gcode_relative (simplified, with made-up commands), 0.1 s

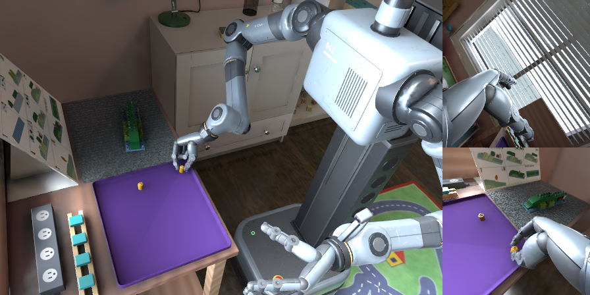R 481 -162 22, 28 37 -89, 59 -79 -15, 0, tips 12 35 122, 24 57 124, 6 44 69, -13 40 61. L 498 320 296, 78 -62 2, -62 -78 8, 96, tips 17 13 122, 29 -106 123, 6 -107 125, -18 -107 121. Base. Camera 732 543 849, -34 -63 -70, -92 38 10

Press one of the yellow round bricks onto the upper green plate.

T1 G91 G1 X0.2 Y-0.6 Z1.4
T1 M100 (middle) 0.0 0.0 -1.9
T1 M100 (ring) 0.0 0.0 -1.8
